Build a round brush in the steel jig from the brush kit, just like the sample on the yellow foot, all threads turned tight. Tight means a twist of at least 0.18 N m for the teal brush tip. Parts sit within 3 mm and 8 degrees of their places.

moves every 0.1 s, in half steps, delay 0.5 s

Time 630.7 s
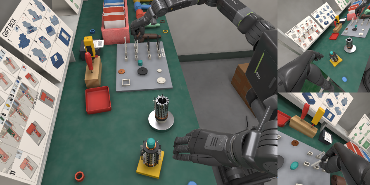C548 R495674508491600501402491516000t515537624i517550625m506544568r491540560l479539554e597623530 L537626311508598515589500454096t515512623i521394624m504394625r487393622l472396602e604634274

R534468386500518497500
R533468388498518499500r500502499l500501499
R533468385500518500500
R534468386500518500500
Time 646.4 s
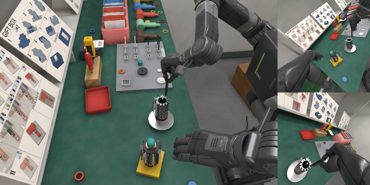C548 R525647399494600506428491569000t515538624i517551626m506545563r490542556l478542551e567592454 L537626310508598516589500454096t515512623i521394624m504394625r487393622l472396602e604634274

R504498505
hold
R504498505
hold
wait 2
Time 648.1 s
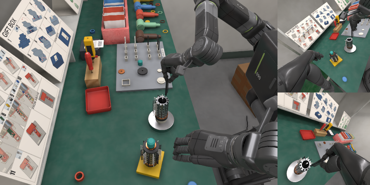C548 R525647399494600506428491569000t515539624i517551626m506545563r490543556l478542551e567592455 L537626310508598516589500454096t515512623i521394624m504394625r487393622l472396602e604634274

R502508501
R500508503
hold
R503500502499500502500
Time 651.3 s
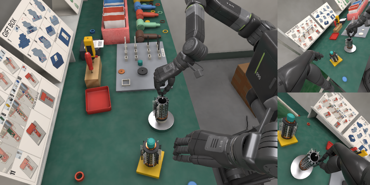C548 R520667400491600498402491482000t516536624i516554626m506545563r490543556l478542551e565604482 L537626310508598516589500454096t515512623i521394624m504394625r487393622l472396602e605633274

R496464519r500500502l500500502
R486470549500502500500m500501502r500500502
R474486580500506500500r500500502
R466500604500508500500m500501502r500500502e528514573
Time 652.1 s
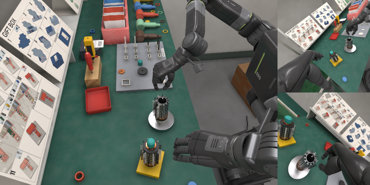C548 R518662406491600498402491483006t516531624i516562626m507543573r490540564l478540559e568603489 L537626310508598516589500454096t515512623i521394624m504394625r487393622l472396602e604633274

R462510616500508500500
R461510618500508500500
R461510618500508500500
R459510616500508500500
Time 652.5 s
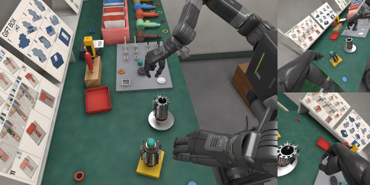C548 R511663425491600499401491488006t516531624i516562626m507543574r490540566l478539559e573606501 L537626311508598516589500454096t515512623i521394624m504394625r487393622l472396602e604634274

R460510615502508501500
R459508616502508501500e524520528
R461510618500508500500e521518523
R462508616500508500500e517514517
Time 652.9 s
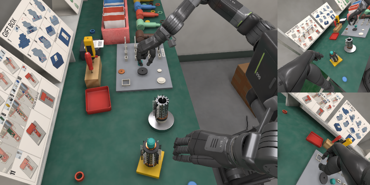C548 R502665450492600499401491493006t516531624i516562626m507543574r490540566l478539559e581613515 L537626310508598516589500454096t515512623i521394624m504394625r487393622l472396602e605634274

R462510616502508501500
R460508615502508501500
R460510615500508500500
R459508614499508502500
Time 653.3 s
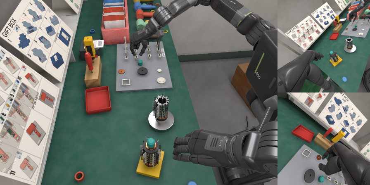C548 R493668473492600500400492499006t516531624i516562626m507543574r490540566l478539559e586618521 L537626310508598516589500454096t515512623i521394624m504394625r487393622l472396602e605634274

R463514604500508503500
R469520589502508501500
R481528563
R490530530
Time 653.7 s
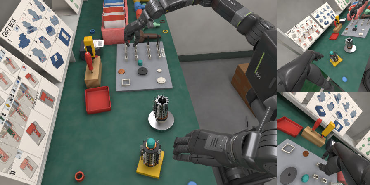C548 R486670493492600501400492503006t516531624i516562626m507543574r490540566l478539559e587621523 L537626311508598516589500454096t515512623i521394624m504394625r487393622l472396602e605634274

R500526507
R503514500
hold
hold
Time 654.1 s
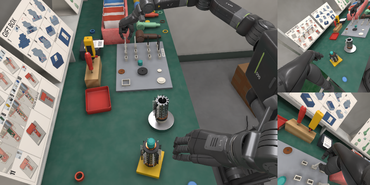C548 R478673514492600500401492508006t516531624i516562626m507543574r490540566l478539559e584625522 L537626311508598516589500454096t515512623i521394624m504394625r487393622l472396602e605634274

hold
hold
hold
R501496496
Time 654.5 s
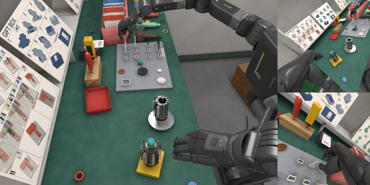C548 R477678518492600501401492509006t516531624i516562626m507543574r490540566l478539559e583628521 L537626311508598516589500454096t515512623i521394624m504394625r487393622l472396602e605634274

hold
hold
R503498500
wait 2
R503508502499502502500
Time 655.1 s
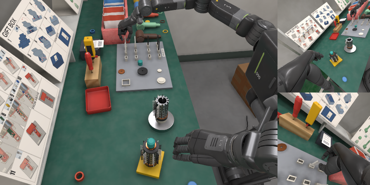C548 R477678518492600501401492509006t516531624i516562626m507543574r490540566l478539559e583628521 L537626311508598516589500454096t515512623i521394624m504394625r487393622l472396602e605634274

R503520502t499502500i500496500
R504528501t499504500i500494500
R503524500t500504500i501494500
R503514500t500504500i501493500
Rt500504500i501494499
Rt500504500
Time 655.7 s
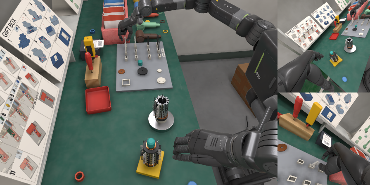C548 R477679518491600501401491510006t516531624i516562626m507543574r490540566l478539559e583628521 L537626311508598516589500454096t515512623i521394624m504394625r487393622l472396602e605634274

hold
Rt501504498i501494498
R500490500t501508497i502489497m500500497r500500497l501501498
R500478500t501512496i502486495l501501497e498486496
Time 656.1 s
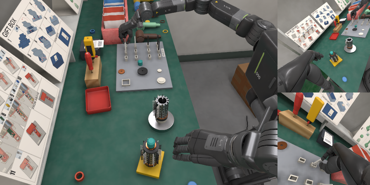C548 R477684518491600501401491510000t515536624i516556626m507543574r490540566l478539559e583630522 L537626311508598516589500454096t515512623i521394624m504394625r487393622l472396602e605634274

R501464498t501512496m500500497r500500497
R503458500t501513496i502487495m500500497r500500497l501500498
R508456489500502500500m500500497r500500497l500500498
R515454469500508500500m500500497r500500497l500500498
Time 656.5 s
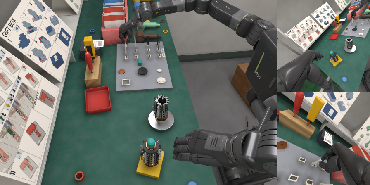C548 R477684518491600501401491510000t515538624i517552625m507543574r490540566l478539559e583630522 L537626311508598516589500454096t515512623i521394624m504394625r487393622l472396602e605634274

R527458440500512500500
R536462414500516500500m500500497r500501497l500501498
R543468398500518500500
R545470392500518500500m500500497l500501498
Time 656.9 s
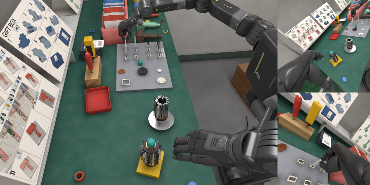C548 R477679518491600501401491510000t515538624i517551625m507543570r490540562l479540556e583627521 L537626311508598516589500454096t515512623i521394624m504394625r487393622l472396602e605634274

R546472390500518500500r499501498l500501498e495464484
R545472392500518500500e486462475
R545472392498516499500t502513495m500501499e479462467
R546472390500516497500m500501499r500502499
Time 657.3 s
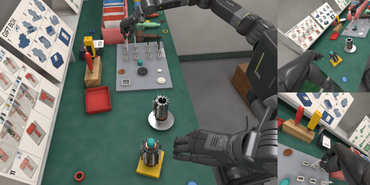C548 R481671507491600501402491517000t515538624i517551625m507544567r490540559l479540554e586622522 L537626311508598515589500454096t515512623i521394624m504394625r487393622l472396602e605634274

R545472392500518497500
R546472390500518500500
R546470390500518500500
R547472393500516500500
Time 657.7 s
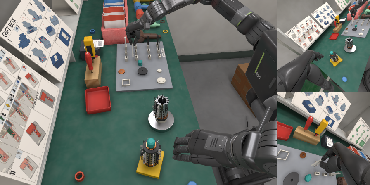C548 R490666486490600503405490529000t515538624i517551625m507544564r490541556l478541551e585615520 L537626310508598516589500454096t515512623i521394624m504394625r487393622l472396602e604634274

R547472393498516499500e468454422
R547472393498516499500
R545470394500518500500
R547472393501518498500
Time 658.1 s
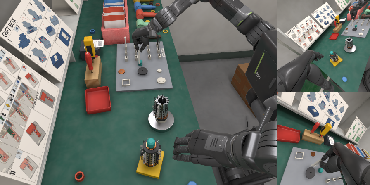C548 R498660464491600504409491540000t515538624i517551626m507545563r490543556l478542551e580608511 L537626310508598516589500454096t515512623i521394624m504394625r487393622l472396602e604634274

R545472394500518497500
R547472393498516499500
R544472396500516500500
R544474400500516500500
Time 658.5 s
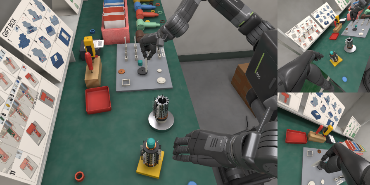C548 R507655443491600504414490550000t515538624i517551626m507545563r490543556l478542551e574599496 L537626310508598516589500454096t515512623i521394624m504394625r487393622l472396602e604634274

R538478414500514500500
R531482431498512499500
R522488454498508499500
R513494475
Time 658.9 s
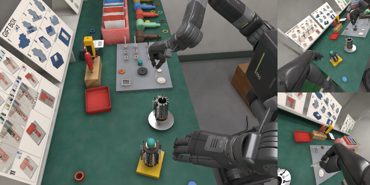C548 R516650421493600505421491561000t515538624i517551626m507545563r490543556l478542551e569594477 L537626310508598516589500454096t515512623i521394624m504394625r487393622l472396602e604634274

R508500489500502500500
R505504496
R504506498
R502508501
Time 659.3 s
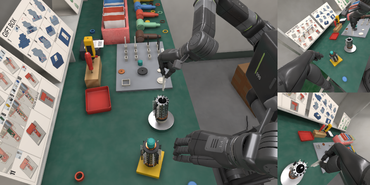C548 R523646403493600507427491568000t515538624i517551626m507545563r490543556l478542551e568591459 L537626310508598516589500454096t515512623i521394624m504394625r487393622l472396602e604633274

R502506501
hold
hold
hold
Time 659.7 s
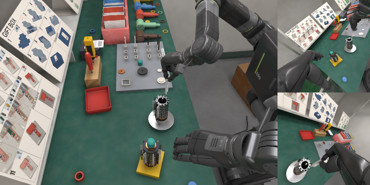C548 R525646399494600506429491570000t515538624i517551626m507545563r490543556l478542551e568591454 L537626310508598516589500454096t515512623i521394624m504394625r487393622l472396602e604633274

hold
R502498504
R504498505
hold
R504498505
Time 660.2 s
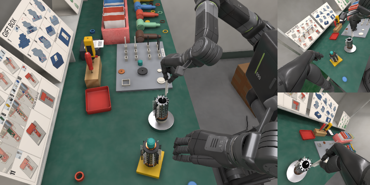C548 R525647399494600506429491570000t515538624i517551626m507545563r490543556l478542551e568592454 L537626310508598516589500454096t515512623i521394624m504394625r487393622l472396602e604633274

R502498504
hold
hold
hold
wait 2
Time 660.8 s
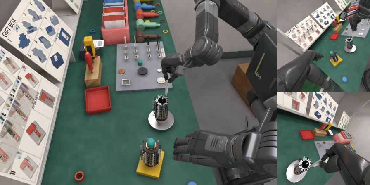C548 R525647399494600506429491570000t515538624i517551626m507545563r490543556l478542551e568592454 L537626310508598516589500454096t515512623i521394624m504394625r487393622l472396602e604633274

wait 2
R502502504498498503500
R501506506495496504500
R501508506495498504500
R500508503
R502508501
R502508501
R503508502
R503508502
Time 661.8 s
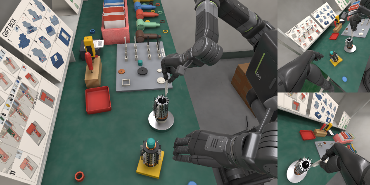C548 R525648400492600505428491569000t515538624i517551626m507545563r490543556l478542551e568592456 L537626310508598516589500454096t515512623i521394624m504394625r487393622l472396602e604633274

hold
hold
Rt503513495i502488495
hold
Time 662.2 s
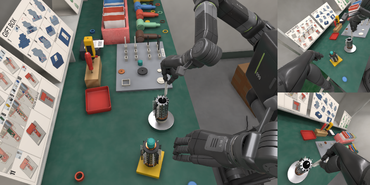C548 R525650400492600504428491569000t515538624i517551626m507545563r490543556l478542551e567593456 L537626310508598516589500454096t515512623i521394624m504394625r487393622l472396602e604633274

hold
R500522503500484500500e498502509
R499548504500468500500
R498564506500460500500
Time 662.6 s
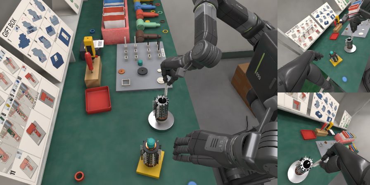C548 R525651400492600504428491569000t515538624i517551626m507545563r490543556l478542551e567593456 L537626310508598516589500454096t515512623i521394624m504394625r487393622l472396602e604633274

R499560504500460500500
R500550503500460500500
R500538503499460502500
R499522504499460502500
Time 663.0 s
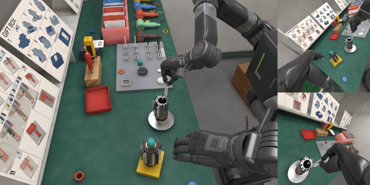C548 R525654399492600504424491564000t515539624i517551625m507545563r490543556l478542551e566594459 L537626310508598516589500454096t515512623i521394624m504394625r487393622l472396602e604633274

R495510506500460500500
R492504507498460499500
R490502507498462499500
R490500507500462500500
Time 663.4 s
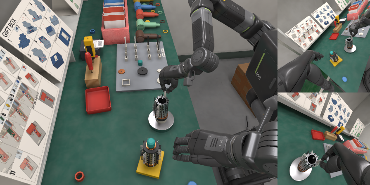C548 R524664400491600502411491544000t515539624i517551625m507545563r490543556l478542551e564598464 L537626310508598516589500454096t515512623i521394624m504394625r487393622l472396602e604634274

R491498506500462500500
R490498503499462502500
R490498503499464502500t501509497i502490496
R495494504499476502500t500503499i500497499
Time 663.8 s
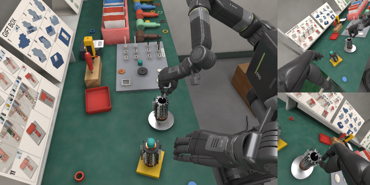C548 R523668400491600499402491518000t516538624i517551625m507545563r490543556l478542551e564600472 L537626310508598516589500454096t515512623i521394624m504394625r487393622l472396602e604634274

R499492502t500499500i500501500
Rt500499500i500501500
Rt500498500i500502500
Rt500498500
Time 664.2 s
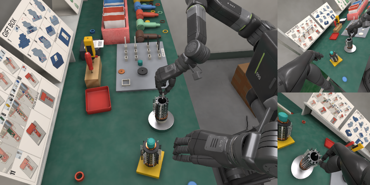C548 R521668401492600496401491489000t516538624i517551625m507545563r490543556l478542551e565604482 L537626310508598516589500454096t515512623i521394624m504394625r487393622l472396602e604634274

Rt500495500i499507500m500500502r500499501l500499501
R502498504t500494500i499508500m500499505r500499502
Rt500497500i499507500m500499504r500498506l501498505
Rt499500500m500497505r500499504l501499504
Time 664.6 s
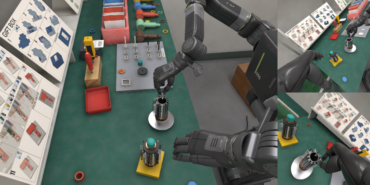C548 R520667401492600496402491482000t516537624i516553626m507545563r490543556l478542551e565604484 L537626310508598516589500454096t515512623i521394624m504394625r487393622l472396602e604634274

R503488502t499501500m500498504r500499506l501498504
R503472502r500499505l501499503
R503464520m500500502
R503470547500502500500m500501502
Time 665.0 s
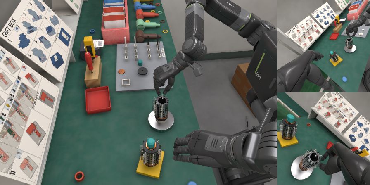C548 R520667401492600495402491482004t516532624i516558625m507544566r490542557l478541552e565604484 L537626310508598516589500454096t515512623i521394624m504394625r487393622l472396602e604634274

R506486579501506498500r500500501l500500501e531494563
R509498603501508498500e539504578
R509506616500508500500m499501501e548514590
R508510620500508500500m499501501l500501501e553524594
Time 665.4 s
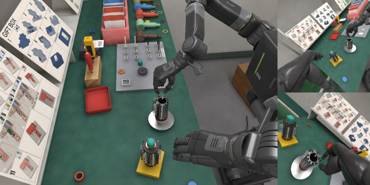C548 R520665401492600495402491482005t515532624i515562626m507542571r490540564l479538557e566603484 L537626310508598516589500454096t515512623i521394624m504394625r487393622l472396602e604634274

R509510619500508500500e558528590
R509510619501508498500e563532586
R509512619503506500500m500500501e568538583
R509510619503506500500e571540575
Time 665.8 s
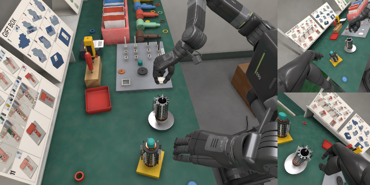C548 R521662414492600496402491485006t515532624i515562626m507542573r490540566l479538559e571602495 L537626310508598516589500454096t515512623i521394624m504394625r487393622l472396602e604633274

R509510619502508501500e575546570
R509510619500508500500e578548563
R508510620500508500500
R508510618501508498500
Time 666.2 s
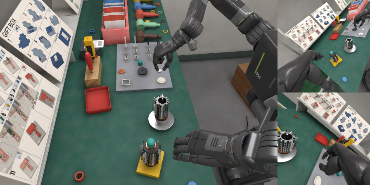C548 R522664440492600496401491491006t515532624i515562626m506543574r490540566l479539560e586610518 L537626310508598516589500454096t515512623i521394624m504394625r487393622l472396602e604634274

R508510618503508500500
R508510618503508500500
R508510618502508501500
R508510618500508500500
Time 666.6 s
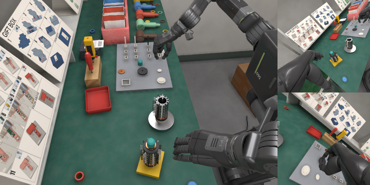C548 R523666460491600497401491495006t515532624i515562626m506543574r490540566l479539560e598617528 L537626310508598516589500454096t515512623i521394624m504394625r487393622l472396602e605634274

R508510618500508500500
R508510618503508500500
R507514605503508500500
R505522588502508501500
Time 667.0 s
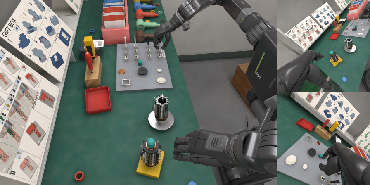C548 R525669487491600499400491501006t515532624i515562626m506543574r490540566l479539560e616631538 L537626311508598516589500454096t515512623i521394624m504394625r487393622l472396602e604634274

R503530560
R501534528
R501528508501502498500
hold
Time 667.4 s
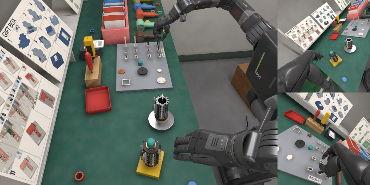C548 R526671507491600499401491505006t515532624i515562626m506543574r490540566l479539560e625637540 L537626311508598516589500454096t515512623i521394624m504394625r487393622l472396602e604634274

R500502497
hold
hold
hold
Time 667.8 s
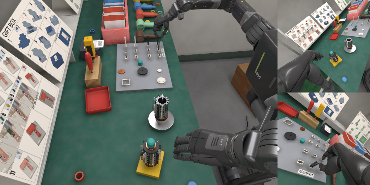C548 R527677520491600500401491509006t515532624i515562626m506543574r490540566l479539560e630641541 L537626311508598515589500454096t515512623i521394624m504394625r487393622l472396602e604634274

hold
R500498497
R498500496
hold
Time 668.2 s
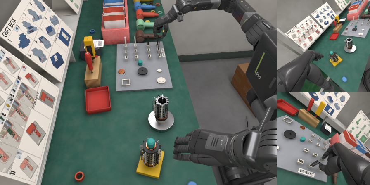C548 R527678520492600500401492509006t515532624i515562626m506543574r490540566l479539560e630641541 L537626311508598516589500454096t515512623i521394624m504394625r487393622l472396602e604634274

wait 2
R500508500
R500518500t500502500i500497500
R500526500t500504500i500495500
R500524500i500494500
R501516498t500504500i501494500
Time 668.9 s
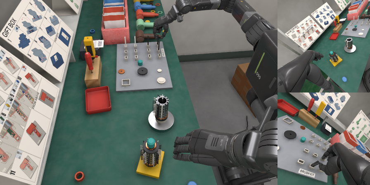C548 R527679520492600500401492509006t515532624i515562626m506543574r490540566l479539560e630641541 L537626311508598516589500454096t515512623i521394624m504394625r487393622l472396602e604634274

Ri501494500
Rt500503500i501494499
R500498500t500503500
Rt500501500
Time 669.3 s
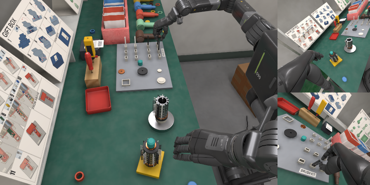C548 R527682520492600501401492509002t515534624i516559626m506543575r490540566l479539560e630641541 L537626311508598516589500454096t515512623i521394624m504394625r487393622l472396602e604634274

R500490500t501505498i501493498m500500499r500500499l500500499
R500478500t501510496i502488496m500500497r500500497l500500497
R501466496t501512496i502486495l501500497
R500462490t501512496i502488495m500500497r500500497
